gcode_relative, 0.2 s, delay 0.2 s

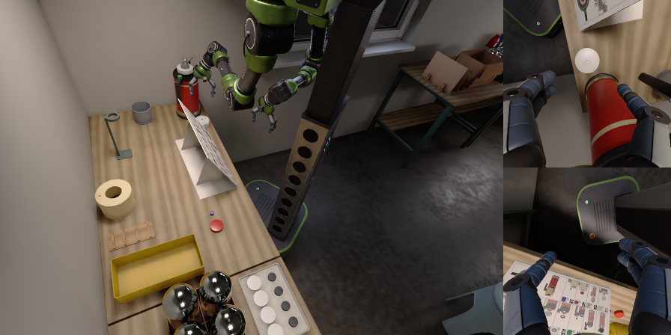R 163 -48 169, 0 0 -100, -100 9 0, 92, tips 0 -55 146, 12 54 147, -12 54 147. L 534 -33 205, -2 8 -100, 75 66 3, 91, tips 0 55 146, 12 -54 147, -12 -54 147. Base. Camera -263 962 1041, 27 -61 -74, -85 -51 11

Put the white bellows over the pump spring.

T1 G91 G1 X0.0 Y0.0 Z0.0 A0.0 B0.0 C0.0 S91.9
T2 G91 G1 X0.4 Y3.8 Z-36.5 A-1.1 B-0.4 C-2.4 S91.9
